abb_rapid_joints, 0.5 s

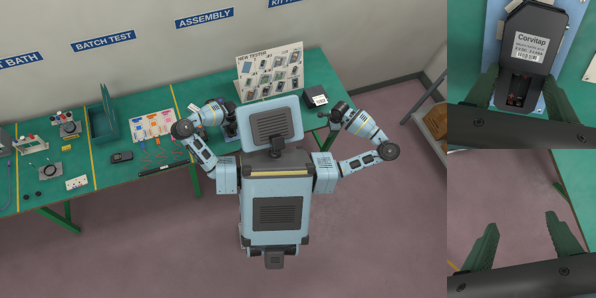R joints 23 111 38 125 118 -94 -43, 391 -354 90, 0 0 -100, 100 -2 0, 59. L joints -3 138 51 120 -62 72 77, 457 206 36, 2 0 -100, 26 -96 0, 54. Torso joints 204. Base. Camera -552 256 1733, 46 0 -89, -3 -100 -1
T_ROB_R: MoveAbsJ [22.7,111.2,37.6,125.3,118.3,-93.7,-43.0], vmax, fine, tool0;
T_ROB_R: g_MoveTo 59.0;
T_ROB_L: MoveAbsJ [-3.0,138.3,51.5,120.2,-61.8,71.8,77.4], vmax, fine, tool0;
T_ROB_L: g_MoveTo 54.0;
Set_torso [203.7];
Set_base [0.0,0.0,0.0];

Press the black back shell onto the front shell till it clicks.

T_ROB_R: MoveAbsJ [22.3,111.7,37.7,124.8,118.5,-93.5,-43.3], vmax, fine, tool0;
T_ROB_L: MoveAbsJ [-5.2,138.8,50.0,120.9,-63.7,69.7,78.1], vmax, fine, tool0;
T_ROB_L: g_MoveTo 44.3;
Set_torso [202.7];
Set_base [0.0,0.3,0.0];
